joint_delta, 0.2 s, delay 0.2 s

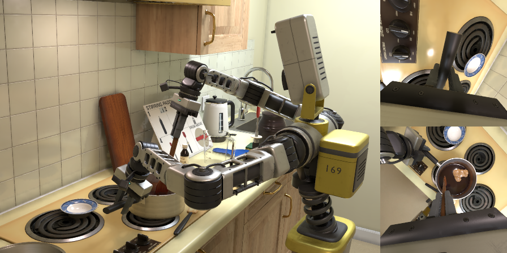R joints 110 -17 -74 59 -86 92 18, 413 199 292, 17 24 -95, 87 -50 3, 9. L joints 67 80 -68 109 -108 70 124, 467 401 93, 42 4 -91, 91 4 42, 23. Torso joints 466. Base. Camera -375 1341 673, 52 -81 -25, -83 -55 4

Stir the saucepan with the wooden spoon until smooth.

R494507490480492497467491 L500498499498499502498494 B500500500
